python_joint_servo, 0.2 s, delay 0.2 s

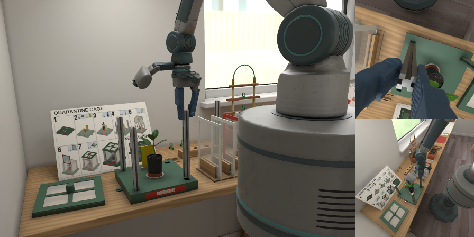R joints -43 30 124 0 25 18, 350 303 271, 0 0 -100, -43 90 0, 19. Torso joints 344. Base. Camera -646 294 477, 98 3 -21, 2 -100 -3
arm.servo_j([-0.759, 0.528, 2.165, 0.001, 0.443, 0.318])
arm.gripper.move(0.019)
torso.move(0.344)
base.move(0.000, 0.000, 0.000)

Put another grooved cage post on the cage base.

arm.servo_j([-0.764, 0.528, 2.175, 0.001, 0.434, 0.324])
arm.gripper.move(0.000)
